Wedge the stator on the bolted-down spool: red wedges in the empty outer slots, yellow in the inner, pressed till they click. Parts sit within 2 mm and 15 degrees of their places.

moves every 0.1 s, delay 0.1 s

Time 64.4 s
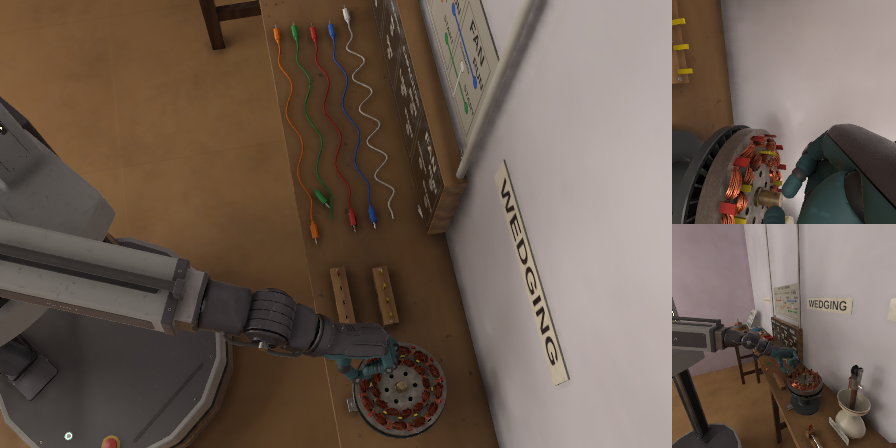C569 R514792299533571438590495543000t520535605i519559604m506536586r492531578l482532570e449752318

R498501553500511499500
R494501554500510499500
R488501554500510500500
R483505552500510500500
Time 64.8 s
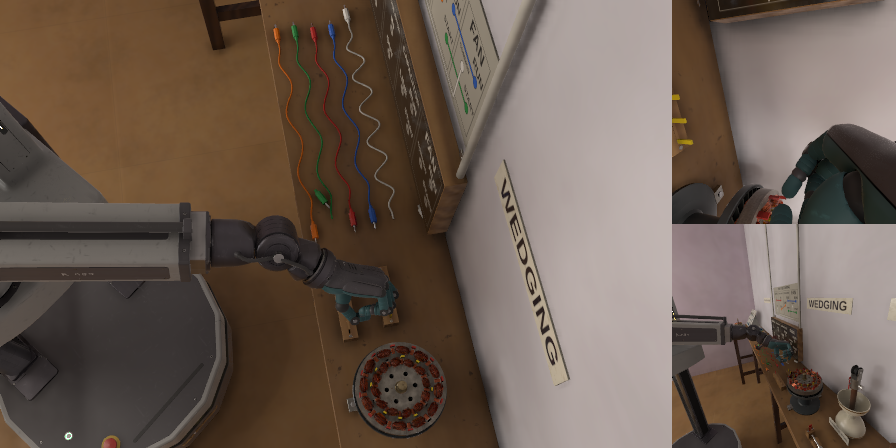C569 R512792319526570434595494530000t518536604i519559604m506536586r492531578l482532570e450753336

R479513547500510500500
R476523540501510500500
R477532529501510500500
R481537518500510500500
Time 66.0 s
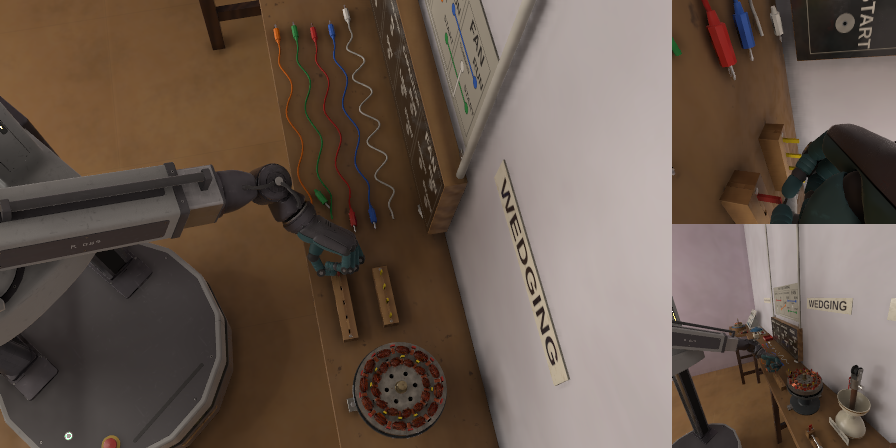C569 R498824343507570429600493504000t518536604i519559604m506536586r492531578l482532570e446779366

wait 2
R500500499i500499500
Rt500503500i501496499
Rt500504500i501495499
Rt500504500i501495499
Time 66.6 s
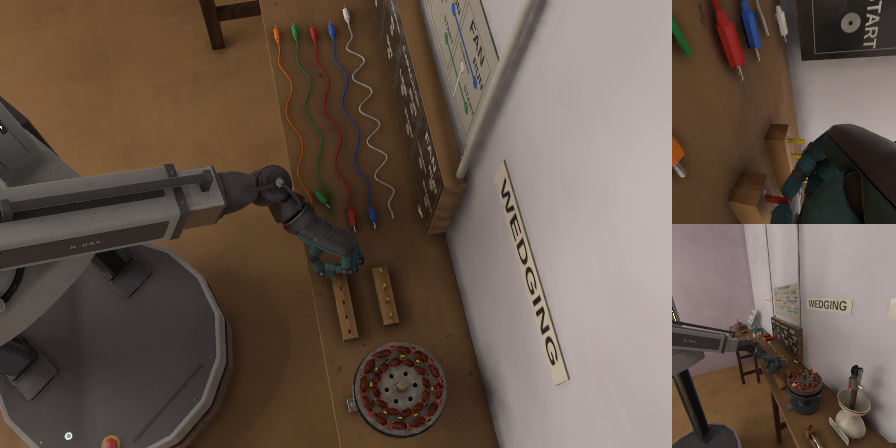C569 R498825343507570429600494504000t518538604i520556604m506536586r492531578l482532570e446780366

R501500499t500503500i500497499
Rt500499499i500499499
R500500499t500501498i500497498m500499497r500499497l501500498
R500497499m500498496r500499496l502499496
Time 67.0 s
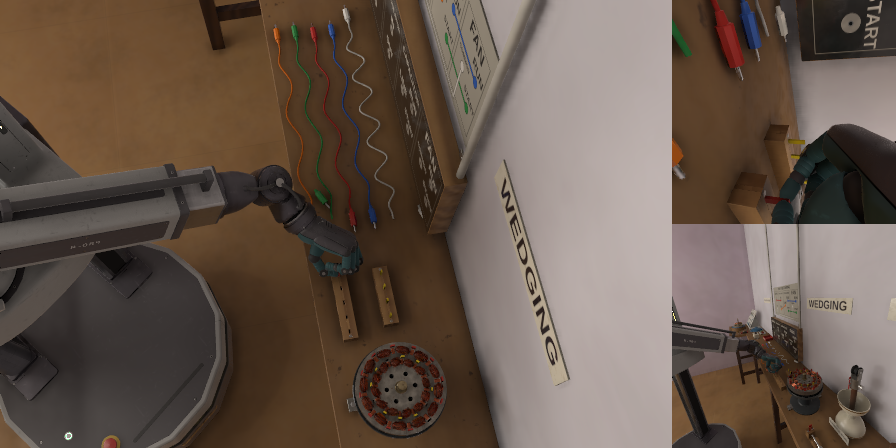C569 R499825343507570429600494504000t518539604i520554603m506536586r492531578l482532570e446780366

R500493499t500503498m500498496r500499496
R500485499501499500500m500498496r500499496l501499496
R500477499500497500500m500498496r500499496l501499497
R500471498500492500500i501497498m500499496r500499496l501500497
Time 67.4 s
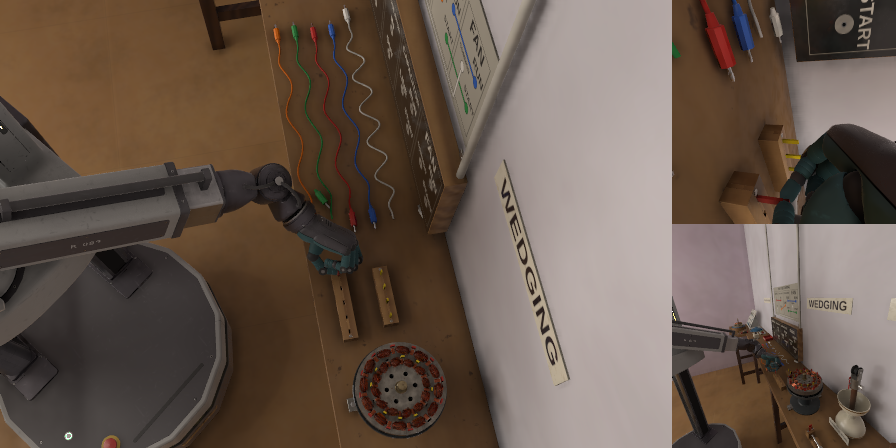C569 R499821343508571430600494505000t517539603i520553602m506534581r492530574l483531565e445775366

R501470498500487500500m500499496r500499496l501500498
R509472500500483500500
R520476501500481500500
R526478500500481500500
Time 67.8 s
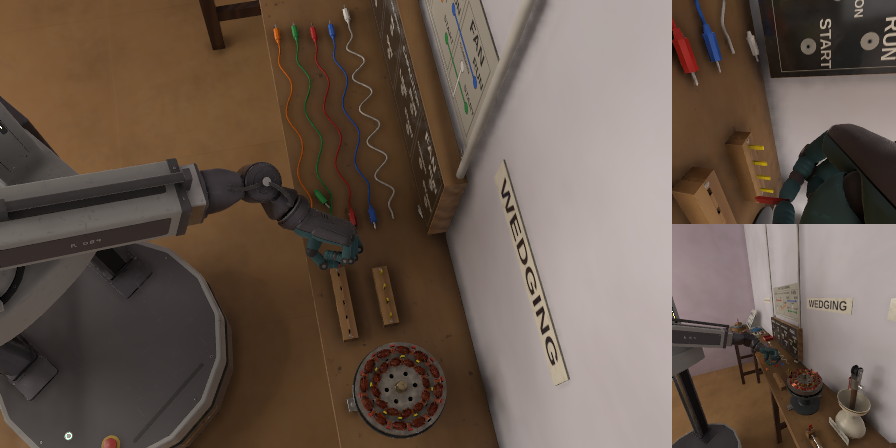C569 R501809344521570432597494524000t517539603i520553602m506533577r492529570l483531562e442765360

R527478497500481500500t501503499i500498499m500500499r500500498l500501499
R525477491500481500500
R523476485501481500500
R519477478501481500500r500501498
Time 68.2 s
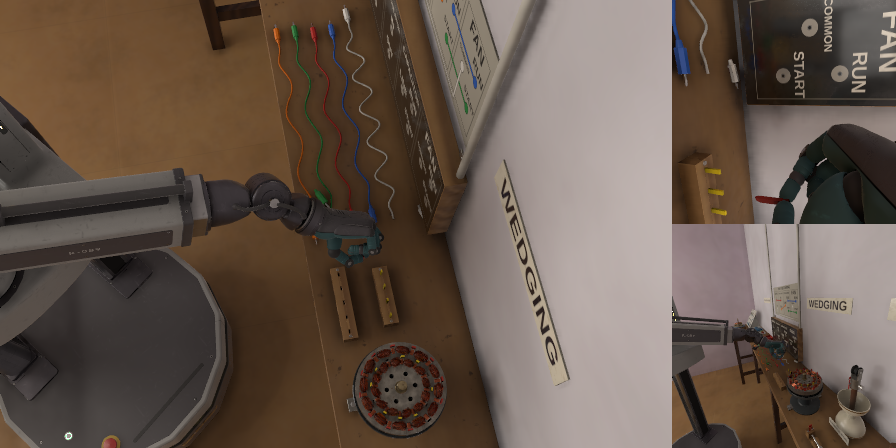C569 R512801343537570439588495547000t518539603i520553602m506533576r492529569l483531561e446759352

R516479473500481499500
R510483469500481499500
R505487467500480500500
R499491467500480500500
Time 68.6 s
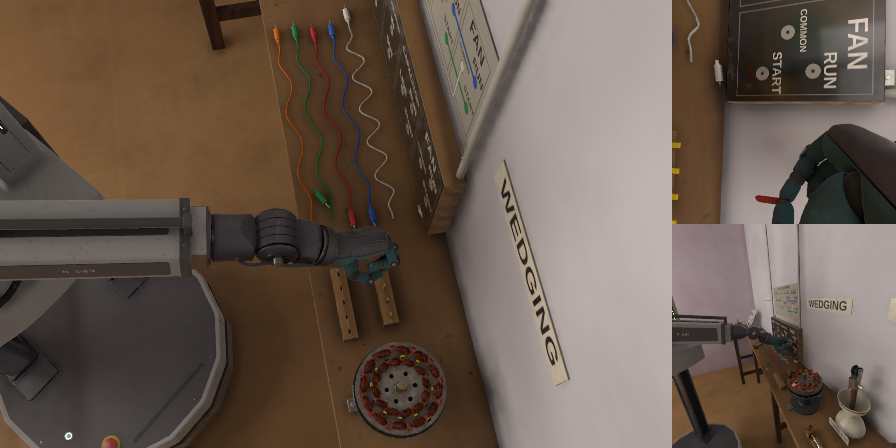C569 R519791332553570453570494571000t518539603i520553603m506533576r492530568l483531561e450751330

R495493469501480499500
R490495472501481499500
R487496475500481500500
R493497475500481500500
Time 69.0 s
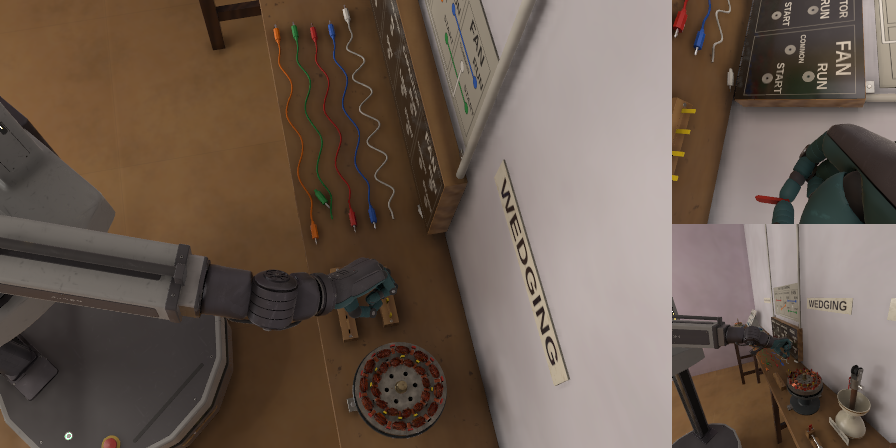C569 R516788320565570470547494588000t518539603i520553603m506533576r492530568l483531561e448749311

R504498474500480500500
R512500472500480500500
R515501471500481500500
R516501472501481500500
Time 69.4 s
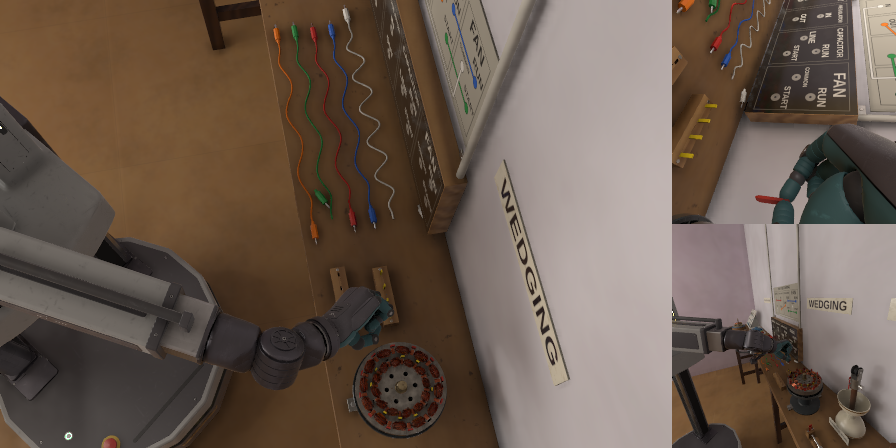C569 R518788310571569489520494598000t518539603i520553603m506533576r492530568l483531561e458750293

R516500472500481501500
R516500471500481501500
R516500471500482500500
R516501472500482500500
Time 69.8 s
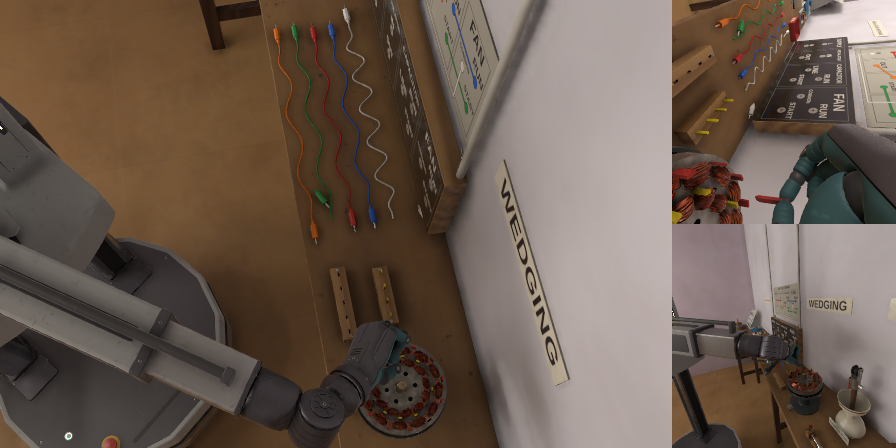C569 R524787301572570507496494600000t518539603i520553603m506533576r492530568l483531561e469750279

R516500472500481500500
R516500472500481501500
R516501472500481501500
R516504472500483500500
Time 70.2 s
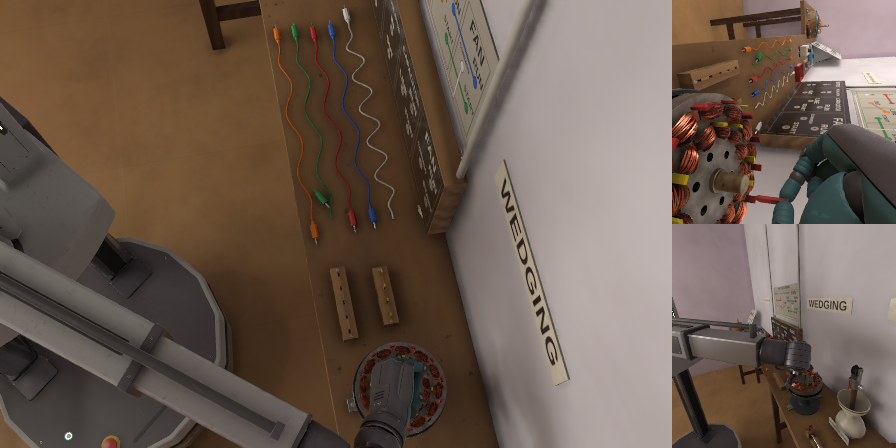C569 R531788288566570528465495594000t518539603i520553603m506533576r492530568l483531561e491750258

R516506473500485500500
R513510479500489500500
R508514486500494500500
R503513493500498500500
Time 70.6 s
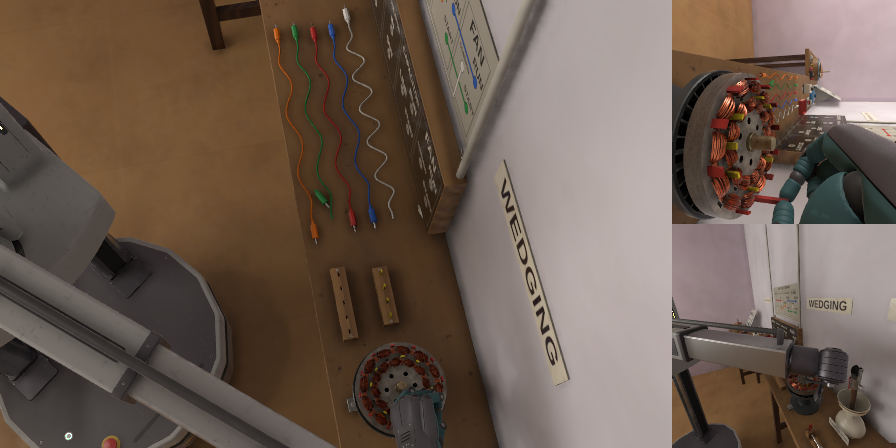C569 R537790280560569540449495586000t518539603i520553603m506533576r492530568l483531561e502753249

R501509497
R500504499500500500500
hold
hold
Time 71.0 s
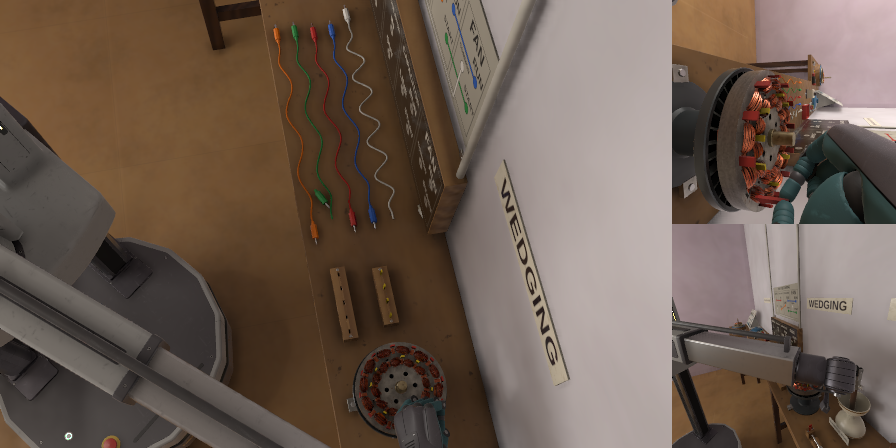C569 R538794278559569542447495584000t518539603i520553603m506533576r492530568l483531561e504757247

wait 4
R499500499
hold
hold
hold
R499501500
R499503500
R499504500
R500504499
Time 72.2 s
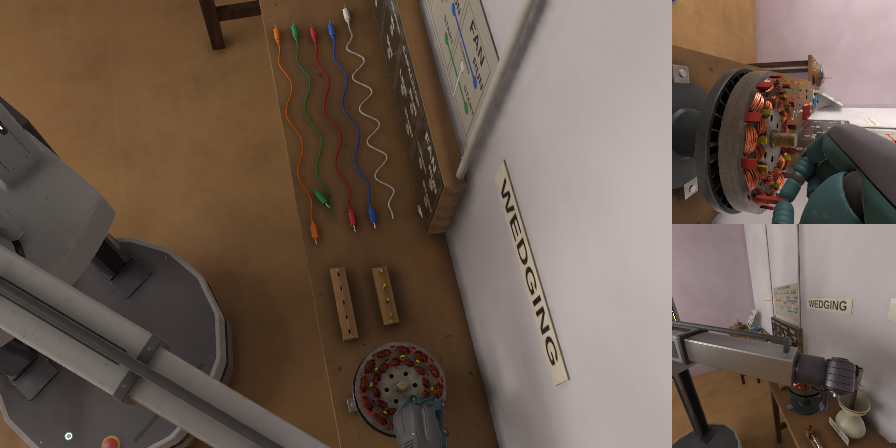C569 R537795278559569541447495585000t518539603i520553603m506533576r492530568l483531561e503758247

R500503499
R500502499
R499502499
R499502499
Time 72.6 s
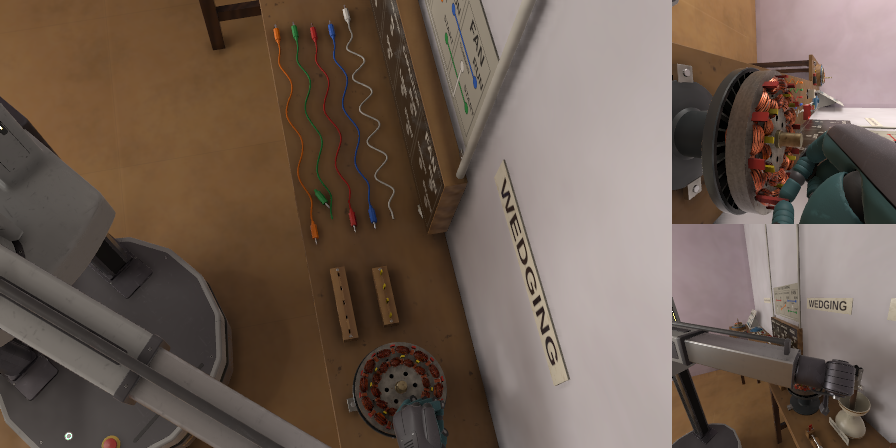C569 R537797278559569541447495585000t518539603i520553603m506533576r492530568l483531561e504759247

R499502499
R500503499
R500504499
R499504499
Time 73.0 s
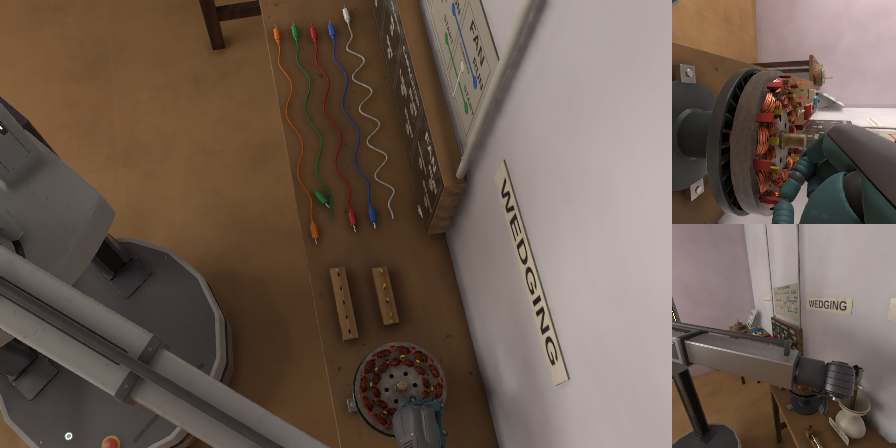C569 R537798278559569541447495585000t518539603i520553603m506533576r492530568l483531561e504760247

R499503499
hold
hold
hold
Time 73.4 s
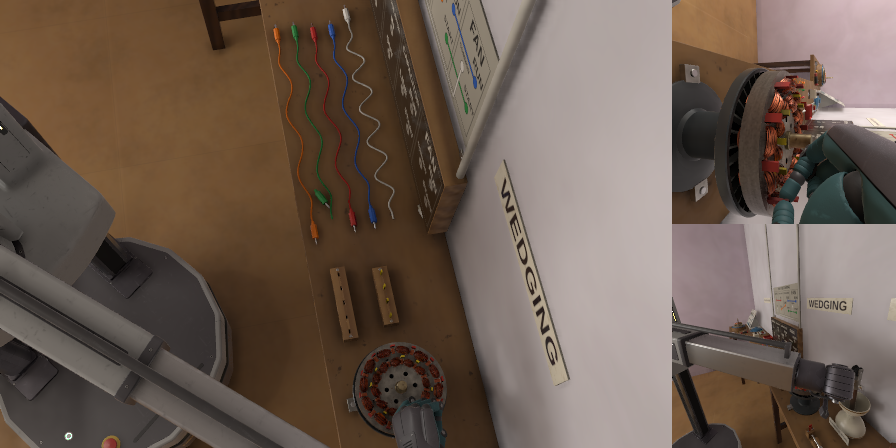C569 R537799278559569542447495585000t518539603i520553603m506533576r492530568l483531561e503761247

Rt500501499i500499499
Rt500499500i500501500r500500501
Rr500500501
Rt500499500r500500499
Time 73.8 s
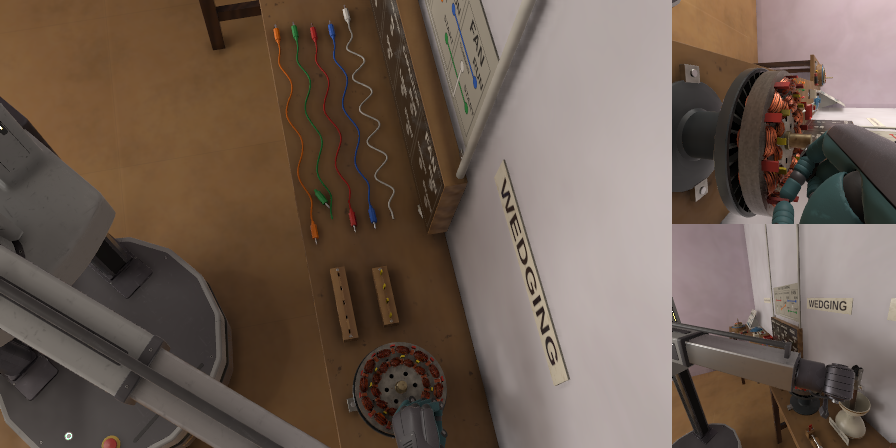C569 R537799278559569541447495585000t518539603i520554603m506533576r492530569l483531561e504761247

Rt500499500i500501500r500500499
Rt500497501i500502501
Rt500496501i499503501
Rt500498500i499504501m500501503r500500502l500500502
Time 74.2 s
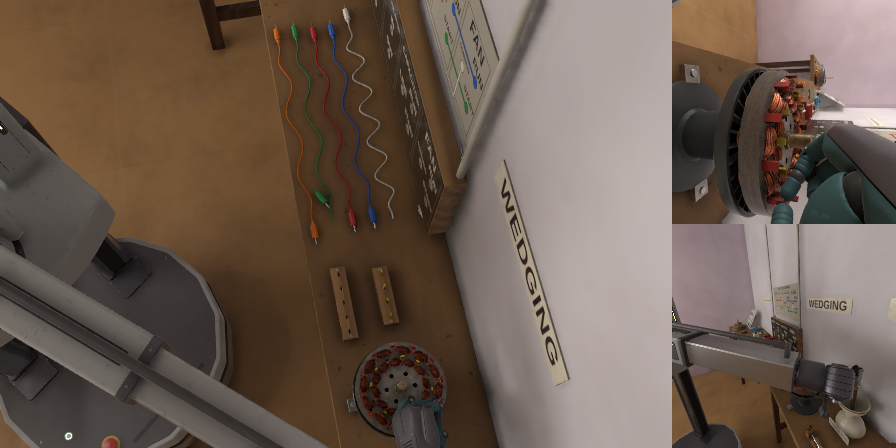C569 R537799278559569541447495585000t518536604i520556603m506533576r492530569l483531561e504761247

Rm500502507r499500503
Rt500502500m500502507l500500506
R500498499m500502507r499501503
R500495499m500501503r500501503l500501504
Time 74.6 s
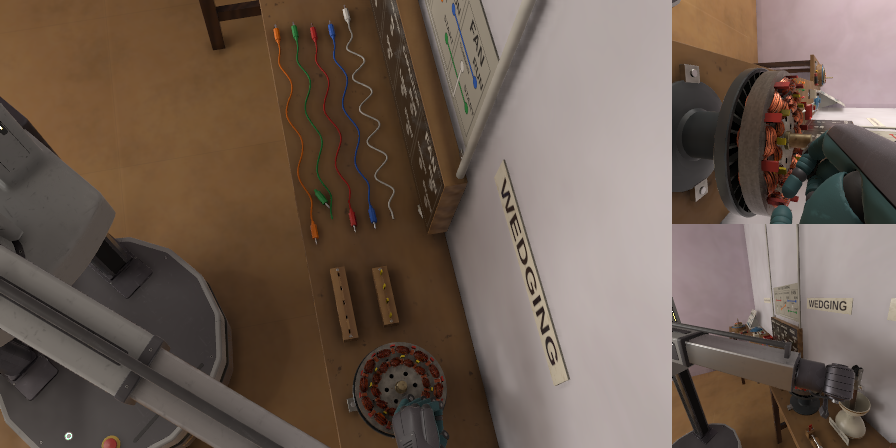C569 R537799278559569541447495585000t518536604i519559604m506535583r491530573l482531565e504761247

R499493500500500501500m500501503r500501503l500501504
R498492501m500501502r500501503l500501502
R497494503499500501500l500501502
R495497504r500500502l500501502
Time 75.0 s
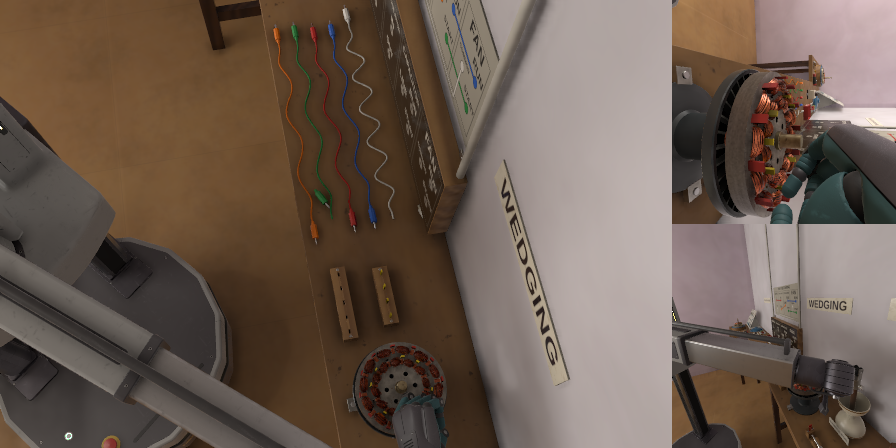C569 R537796279558570541447494585000t518537604i519559604m506536586r491531577l482532568e503758248

R495501503r500500501
R497504501
R499506500500500501500l500500501
R500507499
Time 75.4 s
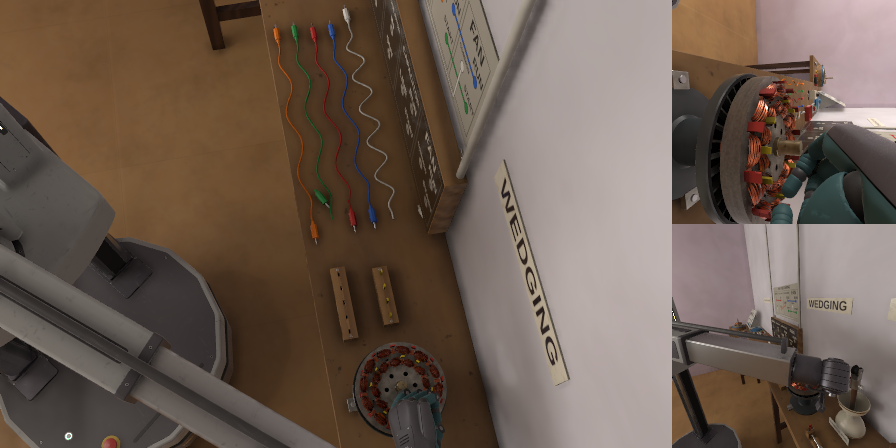C569 R536797280558571541447494585000t517537604i519559604m506536587r491531578l482533570e502759249

R501508498
R501509498
R501509498500500500500t504497503
hold
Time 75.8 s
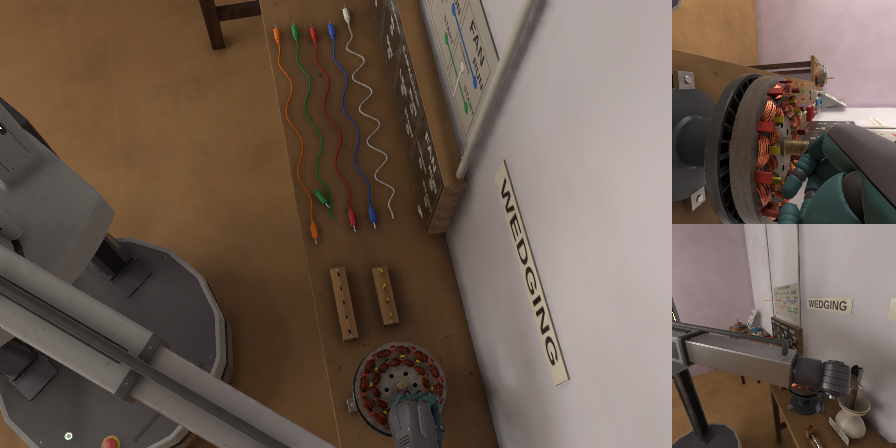C569 R536799280558571540447495585000t513539601i519559604m506536587r491531578l482533570e503760249

Rt507496505
Rt508495505
Rt509495506
R501501500
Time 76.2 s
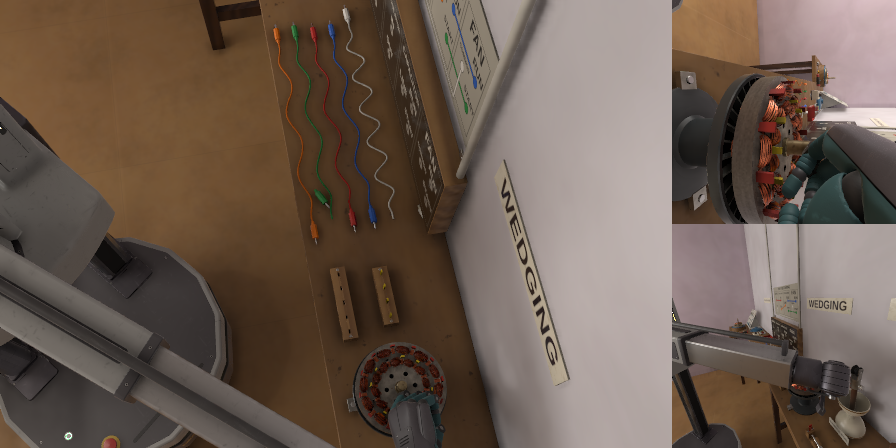C569 R536799280558571540447495585000t514539601i519559604m506536586r491531578l482533570e503760249

R500495501t510494506
R498489505501501500500t510494506
R495483510501503500500
R493483514501509499500t502499502
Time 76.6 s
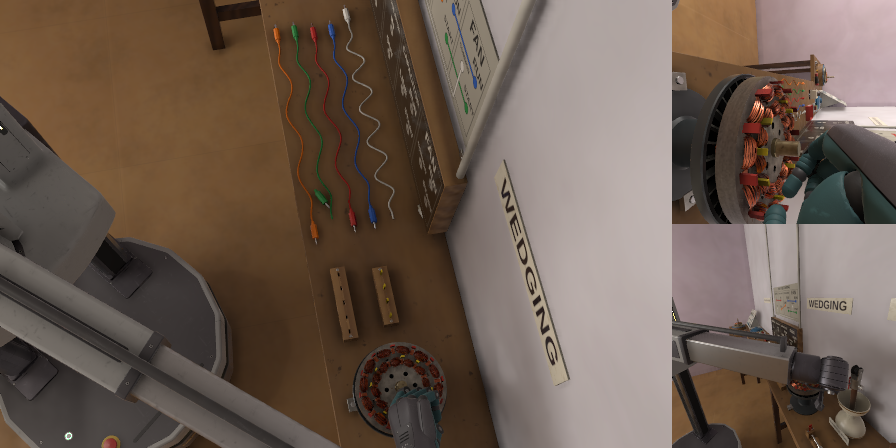C569 R535795282558571539449495586000t524533607i519559604m506536587r491531578l482533570e501756252

R493488517500515499500t495503498
R492494518500518499500t494504497
R493497518500519499500t495503497
R493498518500519499500
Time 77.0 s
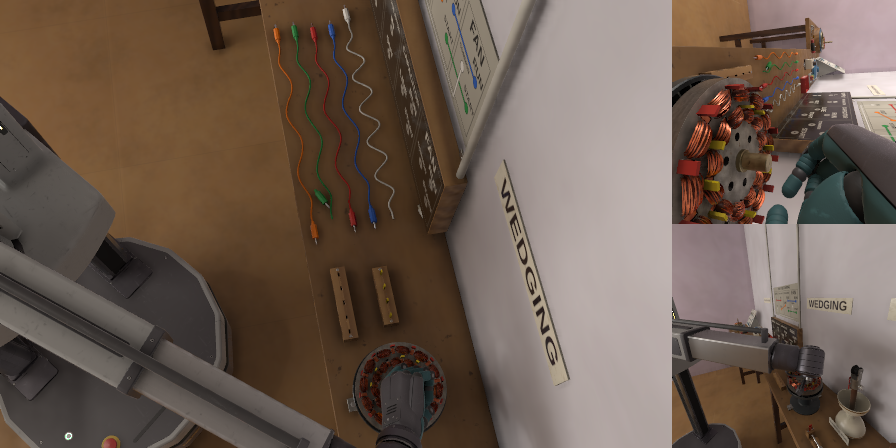C569 R532791289567571524471495596000t519536605i519559604m506536587r491531578l482533570e488753263

R493499519500519499500
R493500519500519499500
R494500519500520499500
R494499519500520499500
